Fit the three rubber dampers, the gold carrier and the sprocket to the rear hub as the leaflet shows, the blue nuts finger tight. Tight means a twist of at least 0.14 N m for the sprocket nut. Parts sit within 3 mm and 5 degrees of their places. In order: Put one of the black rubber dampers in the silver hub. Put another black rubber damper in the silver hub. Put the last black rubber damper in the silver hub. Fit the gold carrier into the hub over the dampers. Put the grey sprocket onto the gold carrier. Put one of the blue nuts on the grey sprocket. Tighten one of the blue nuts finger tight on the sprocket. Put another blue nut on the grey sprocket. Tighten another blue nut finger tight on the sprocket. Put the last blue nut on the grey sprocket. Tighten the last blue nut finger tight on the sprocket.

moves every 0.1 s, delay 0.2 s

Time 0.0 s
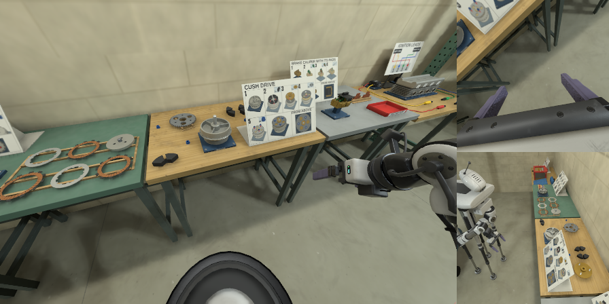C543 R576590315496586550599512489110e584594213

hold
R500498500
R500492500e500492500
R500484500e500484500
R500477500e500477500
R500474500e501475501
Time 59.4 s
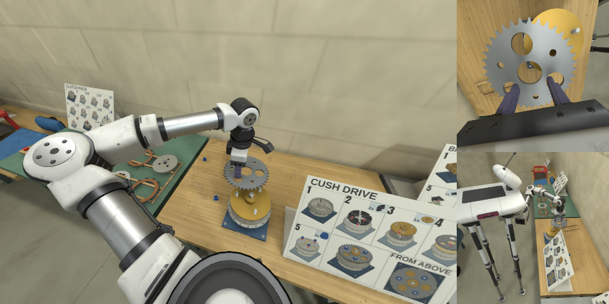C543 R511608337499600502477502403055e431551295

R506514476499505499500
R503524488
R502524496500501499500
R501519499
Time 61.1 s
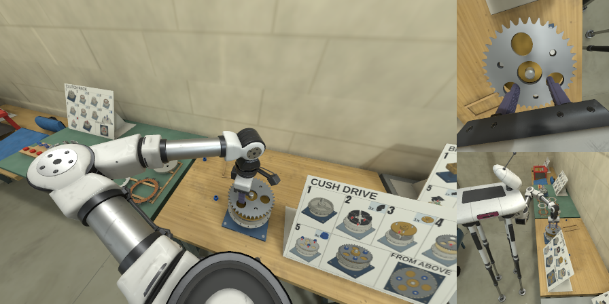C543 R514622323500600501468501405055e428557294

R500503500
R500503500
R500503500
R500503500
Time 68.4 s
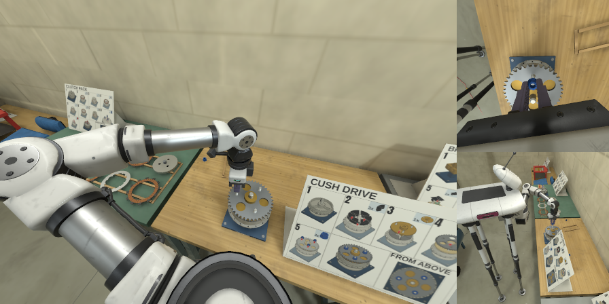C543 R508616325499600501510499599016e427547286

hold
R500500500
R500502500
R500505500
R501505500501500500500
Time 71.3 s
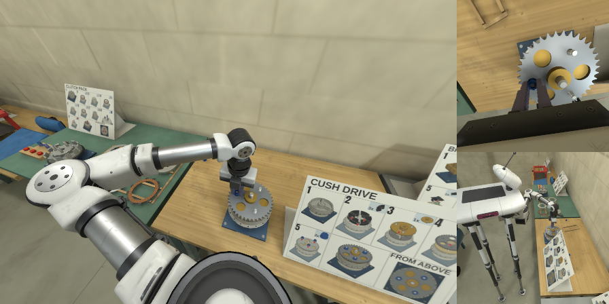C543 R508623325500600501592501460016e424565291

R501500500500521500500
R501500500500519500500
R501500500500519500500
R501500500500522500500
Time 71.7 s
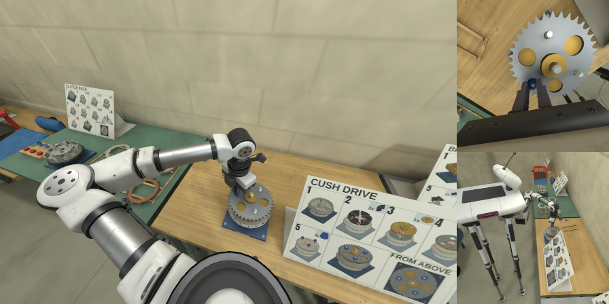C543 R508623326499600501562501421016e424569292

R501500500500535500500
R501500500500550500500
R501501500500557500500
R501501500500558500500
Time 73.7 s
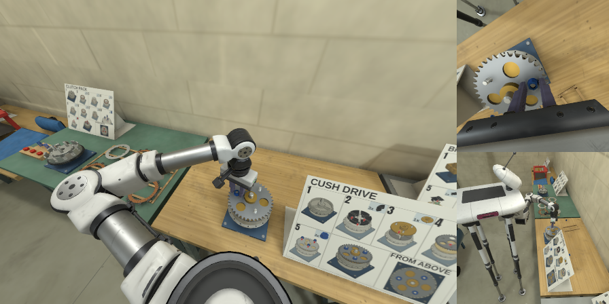C543 R508623326499600501411499546026e424575293

R500500500500442500500
R500500500500442499500
R499500500500442499500
R500500500500442500500
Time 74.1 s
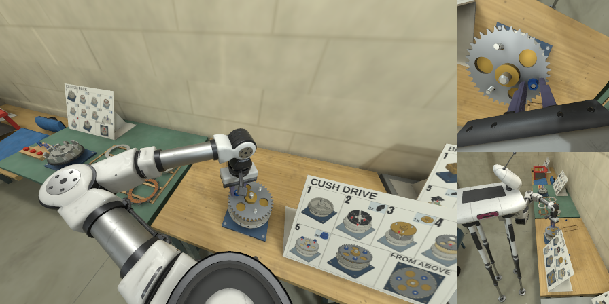C543 R508623326499600501407499463026e425569292

R500499500500442500500
R500499500500442500500
R500500500500442500500
R500500500501442500500
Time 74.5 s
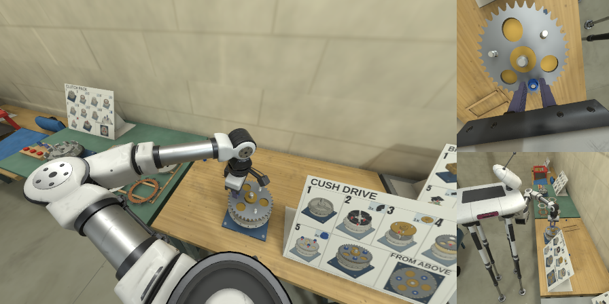C543 R508623326499600501469501405026e425562291

R500500500501442500500
R500500500500442499500e503486496
R500500500500442499500e503489497
R500500500500442500500e499501500
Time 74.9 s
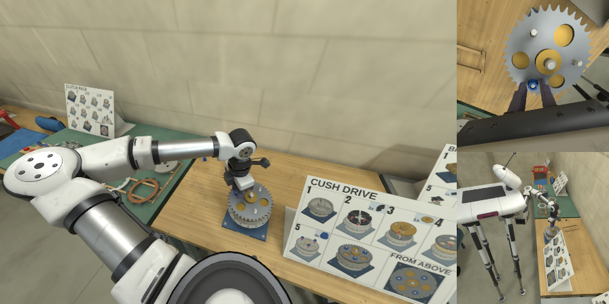C543 R508623326499600501553502415026e426554289

R500500500500442500500
R500500500501441500500e501496499
R500500500501441500500e499503500
R500500500500442500500
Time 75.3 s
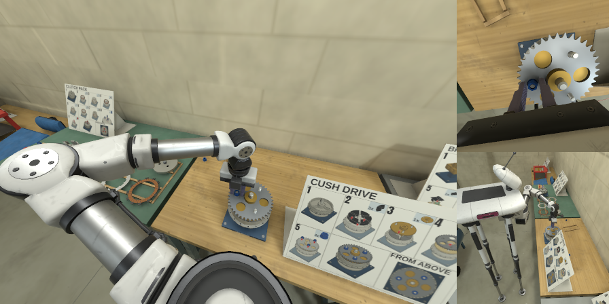C543 R508623326499600501599501485026e427552289

R500500500500442500500e500501501
R500500500500442500500e499504501
R500500500500442499500
R500500500500446500474
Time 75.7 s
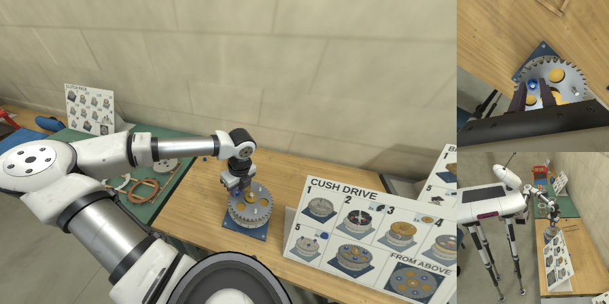C543 R508623326499600501574500567026e427551289

R500500500500466500500
R500500500500488500500
hold
hold
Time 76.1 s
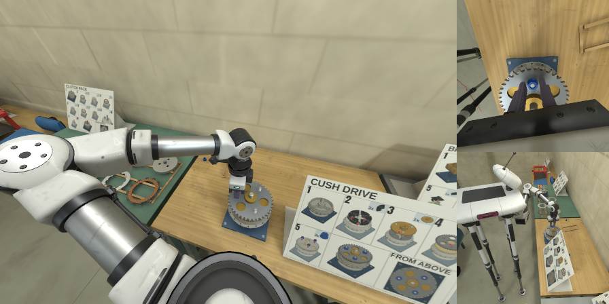C543 R508623326499600501511499599026e428547288

hold
hold
hold
R501500500500524500500e496512503
R501500500500548500500
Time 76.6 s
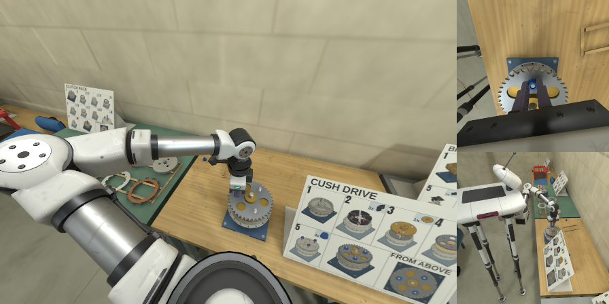C543 R508623326499600501510499599016e428547287

R500500500500558500500
R500500500500559500500
R500500500500558500500
R501500500500558500500
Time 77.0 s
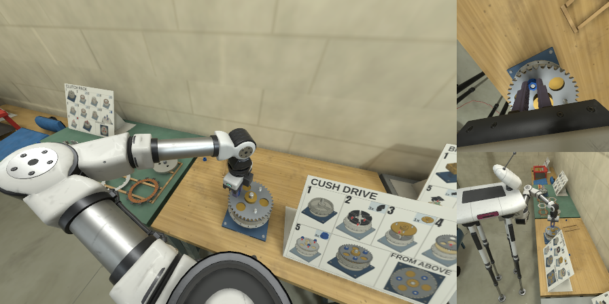C543 R508623326499600501562500578016e427553289

R501500500500558500500e498519505
R500500500500558500500
R500500500500558500500
R500500500500558500500
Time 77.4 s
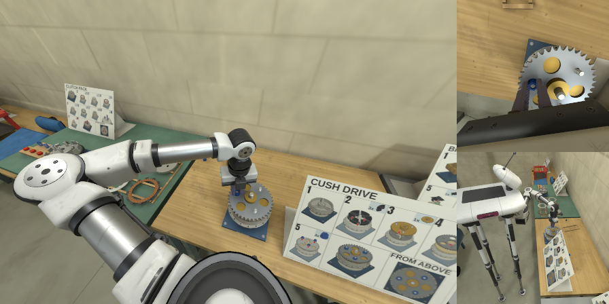C543 R508623326499600501600501503016e425561290

R500500500500559501500
R500500500500559501500
R500500500500558500500e500516503
R500500500500558500500
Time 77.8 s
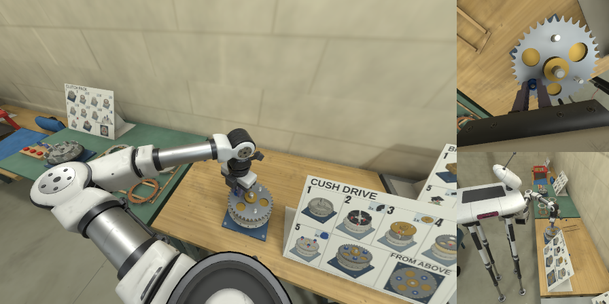C543 R508623326499600501566501425016e424567292

R500500500500558500500
R500500500500558500500
R500500500500558500500
R500500500500558501500
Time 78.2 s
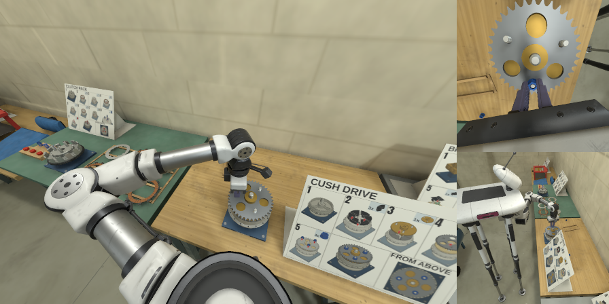C543 R508623326499600501485501401016e424573293

R500500500500558501500
R500500500500558500500e500495499
R500500500500558500500
R500500500500558501500
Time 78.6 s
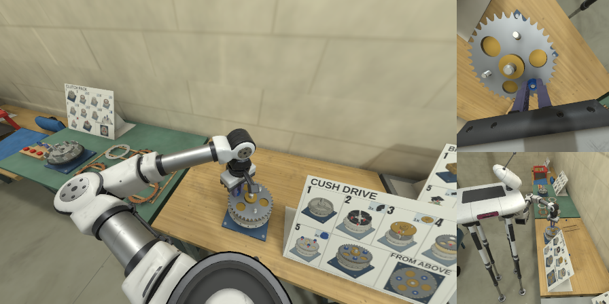C543 R508624326499600501415500447016e424578294

R500500500499558501500
R500500500500555500510
R501500500500534500500
R501500500500512501500
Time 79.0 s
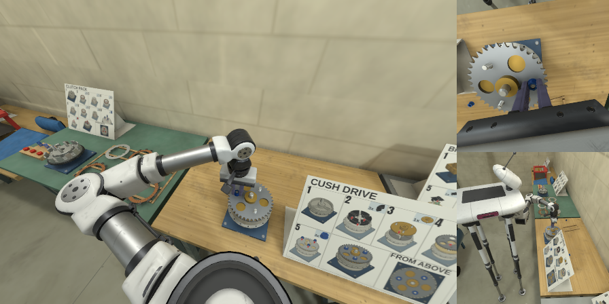C543 R508624326499600501405499531016e425578294

hold
R500500500500500500500
hold
R500500500500496500500
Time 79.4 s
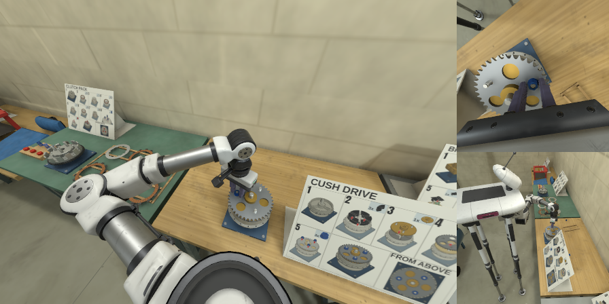C543 R508624326499600501419498559026e425580294

R500500500500476500500
R500500500500454500500
R500500500500443500500
R500500500500442500500
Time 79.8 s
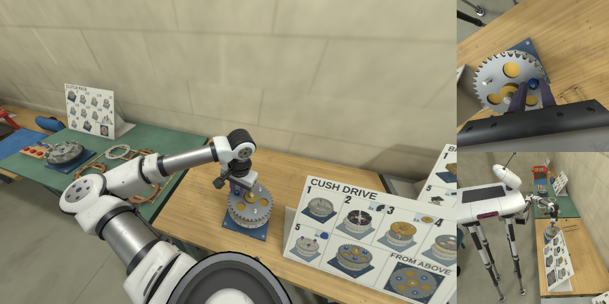C543 R508624326499600501411499546026e425579294

R500500500500442500500
R500500500500442500500
R500500500501442499500
R500500500501442499500
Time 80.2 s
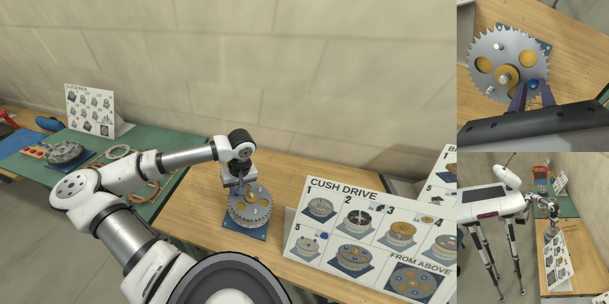C543 R508624326499600501407499463026e425573293

R500500499500442500500
R500500500500442500500e500489498
R500500500500442500500
R499499500500442500500
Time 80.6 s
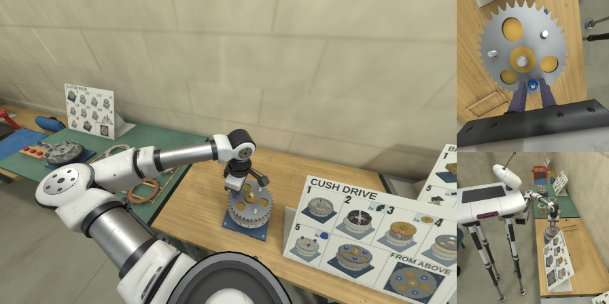C543 R508624326499600501469501405026e425567292

R500499500500442499500
R500500500501441499500
R500500500501441500500
R500500500500442500500
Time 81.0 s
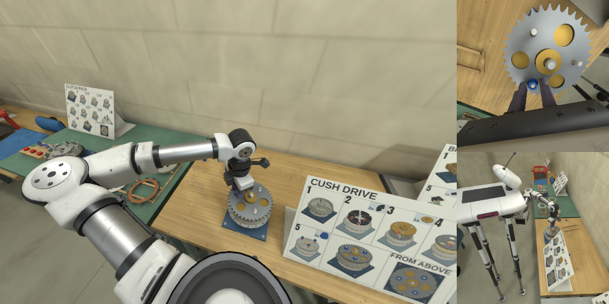C543 R508624326499600501553501415026e425562291

R500500500500442500500e502486497
R500500500500442500500
R500500500500442500500e501492498
R500500500500442500500e499501500
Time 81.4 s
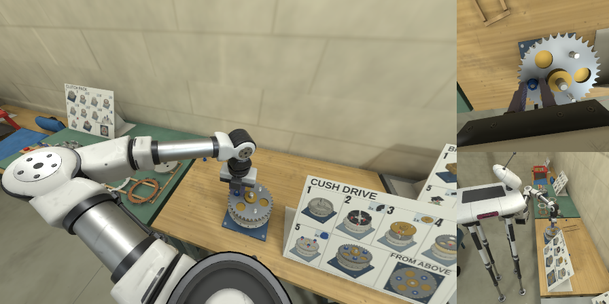C543 R508624326499600501599501486026e426554289

R500500500500442499500
R500500500500442500500e500498499
R500500500500442500500e500502501
R501500501500446500474
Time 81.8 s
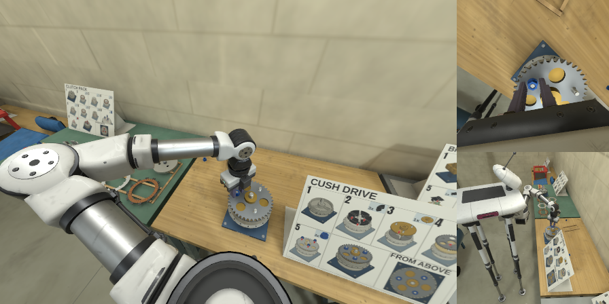C543 R508624325500600501574500567026e427552288

R500500500500466500500
hold
hold
R500500501500500500500
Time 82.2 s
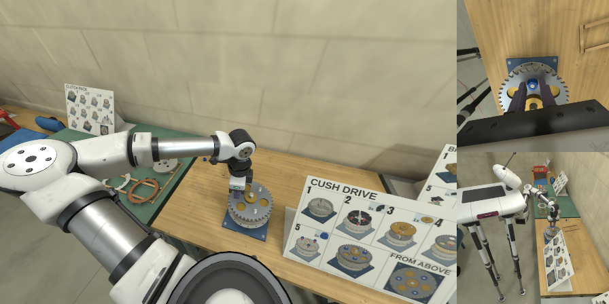C543 R508624326499600501511499599026e427550288

hold
hold
hold
R500500500500524500500e497511502
R500500500500548500500
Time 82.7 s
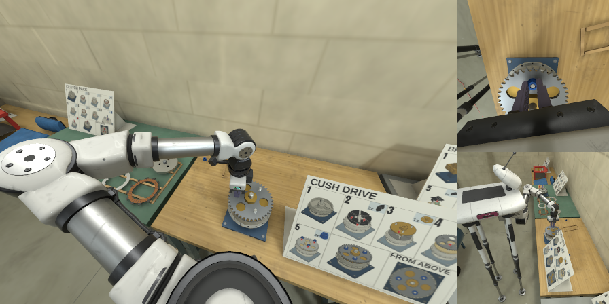C543 R508624326499600501510499599016e427550288

R500500500500558500500
R500500500500558500500
R500500500500558500500
R500500500500558500500e497520504
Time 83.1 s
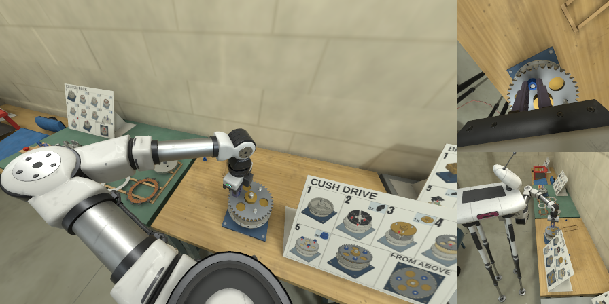C543 R508624325499600501562500578016e426555289

R500500500500558500500
R500500500500558500500
R500500500500558500500
R501500500500559500500
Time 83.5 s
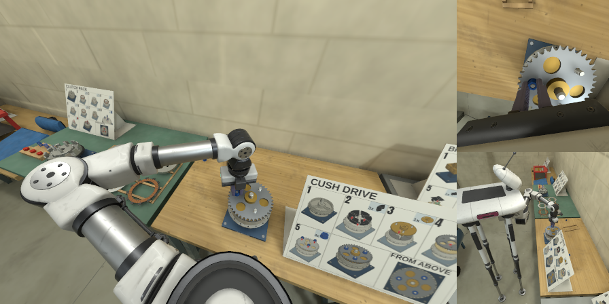C543 R508624325499600501600501503016e425563291

R501500500500559500500
R501500500500558500500
R501500500500558500500
R501500500500555500500e500515503
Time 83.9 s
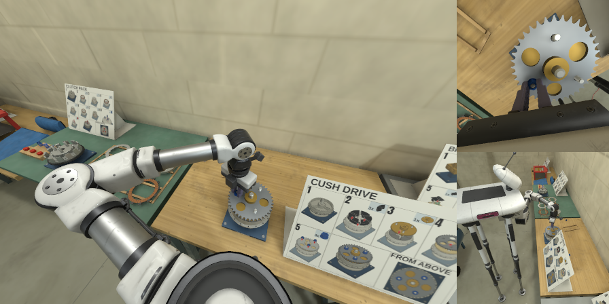C543 R508624326499600501566501425016e424569292

R501500500500542500500
R501500500500528500500
R501500500500521500500
R501500500500519500500
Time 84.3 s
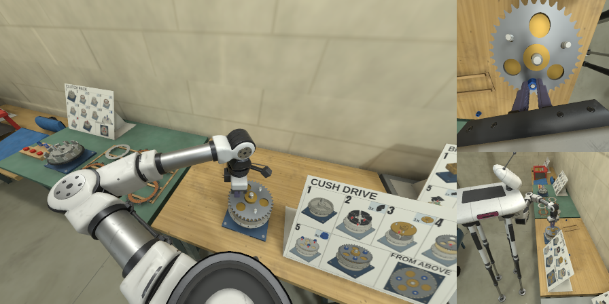C543 R508624326499600501496501400016e424574293

R501500500500519500500
R501500500500522500500
R501500499500535500500
R501500499500550500500
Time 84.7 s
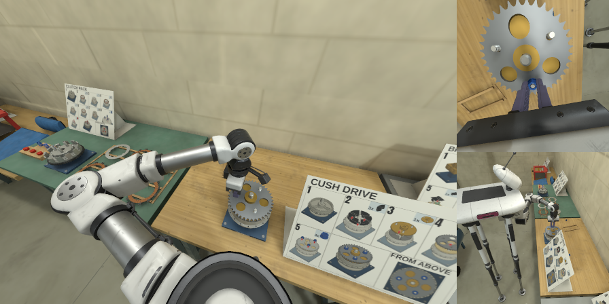C543 R508624326499600501466501406016e424576293

R501500499500557500500e500498500
R501500500500558500500e501492500
R501500499500558500500
R501500499500558500500
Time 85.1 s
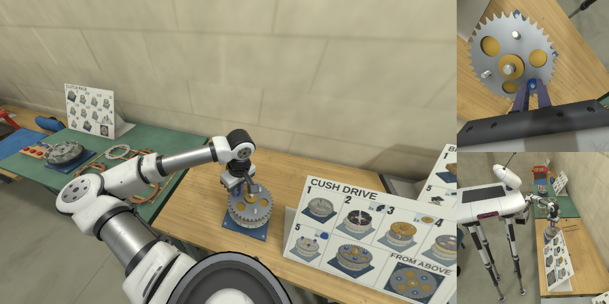C543 R508624326500600501415500448016e424578293

R501500499500558500500
R501500500500554500510e501492500
R500500500500534500500e500485498
R500500499500513500500
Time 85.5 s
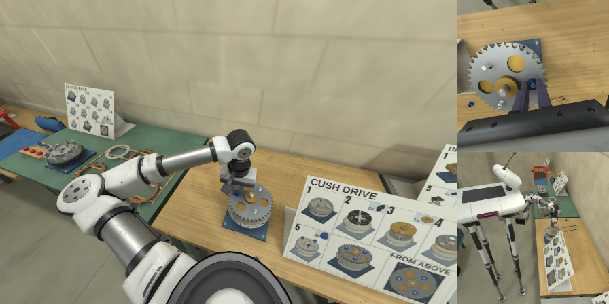C543 R508624326500600501405499531016e425579294

hold
hold
R500500500
R500500501500495500500
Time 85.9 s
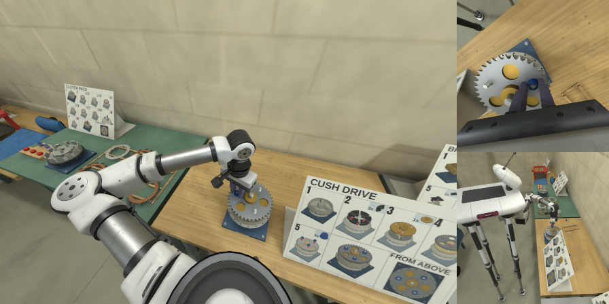C543 R508624325500600501419499559026e424576293

R500500501500475500500
R500500500500454500500
R500500500500444500500
R500500500500442500500
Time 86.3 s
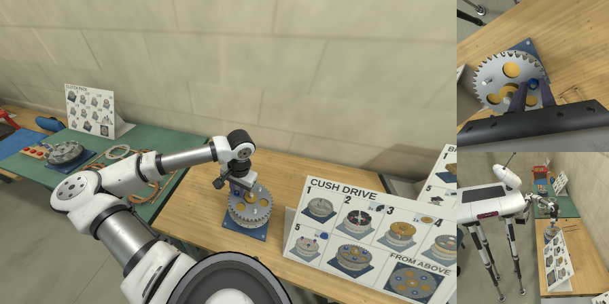C543 R508624326500600501411499545026e424575293

R500500500500442500500
R500500500500442500500
R499500500500442500500
R500500500500442500500
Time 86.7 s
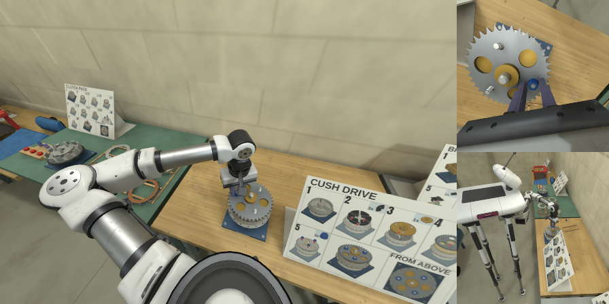C543 R508624326499600501407500463026e424569292

R500499500500442500500
R500499500501442500500
R500500500501442500500
R500500500500442499500
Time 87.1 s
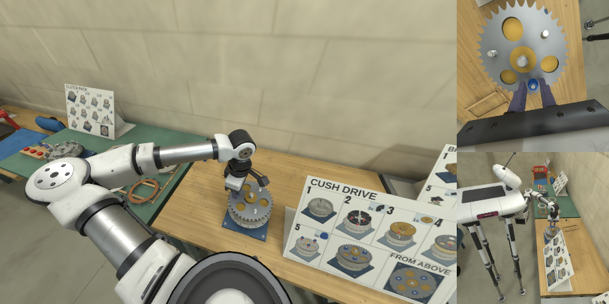C543 R508624326499600501469500405026e425562291

R500500500500442499500
R500500500500442500500
R500500500500442500500e503485496
R500500500501442500500e499501499
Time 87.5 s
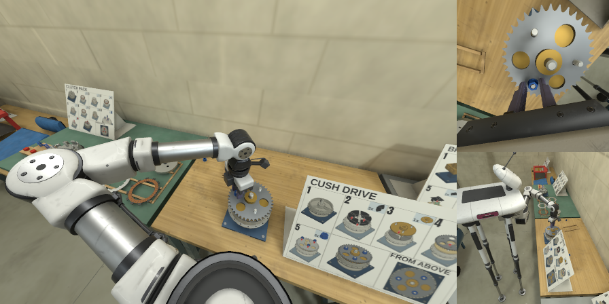C543 R508624326499600501553501415026e426555289

R500500500501442500500
R500500500500442499500e502496499
R500500500500441500500e499503501
R500500500500441500500
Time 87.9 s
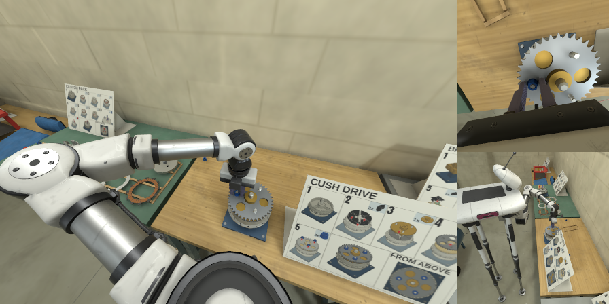C543 R508624326499600501599501485026e427552289

R500500500500442500500e500502501
R500500500500442500500e499504501
R501500500500442500500
R500500500500446500474
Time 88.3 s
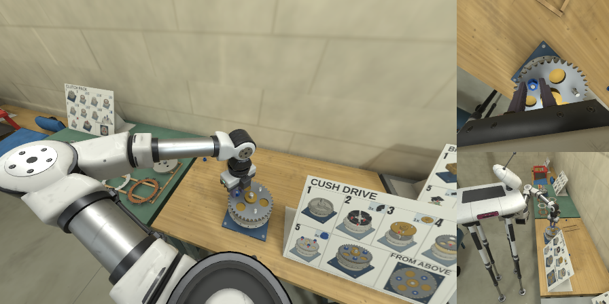C543 R508624326499600501574500567026e427552289

R500499500501466500500
hold
hold
hold
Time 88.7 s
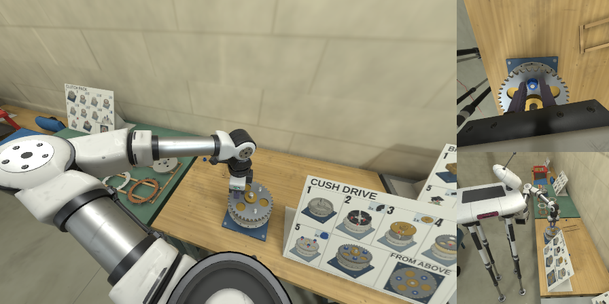C543 R508624326499600501511499599026e428547288

hold
hold
hold
R500501500499524500500e496512503
R500501500499548500500
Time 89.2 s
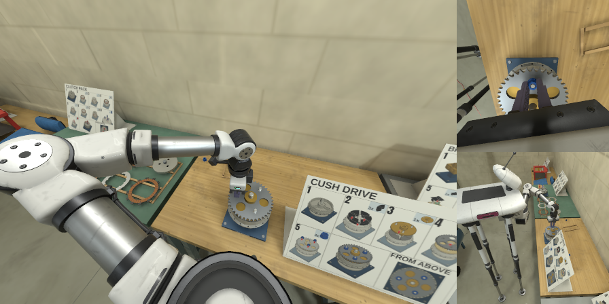C543 R508624326499600501510499599016e428547288

R500501500500557500500
R500501500500558500500
R500501500500559500500
R500501500500559500500e497520504
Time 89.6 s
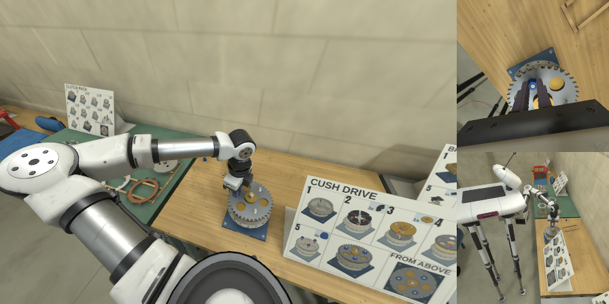C543 R508624326499600501562499579016e426553289

R500501500500559500500
R500501500500558501500
R500501500500558501500
R500501500500558500500
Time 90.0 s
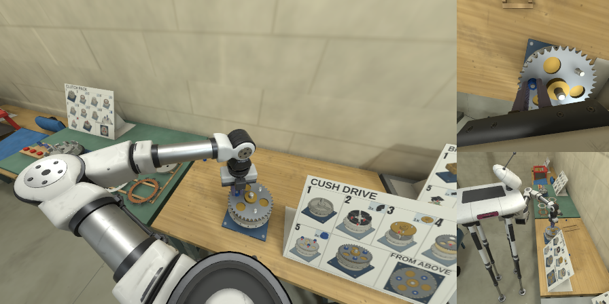C543 R508624326500600501600500503016e425561290

R500501500500558500500e499517503
R501501500500559501500
R501501500500559501500
R501501500499558500500
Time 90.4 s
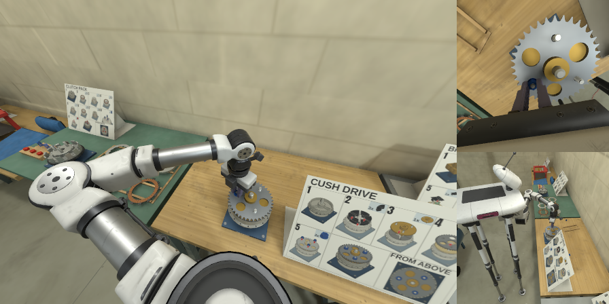C543 R508624326500600501567501426016e424567291

R500501500499558500500
R501501500500558500500
R501501500500558500500e501514503
R501501500500558500500
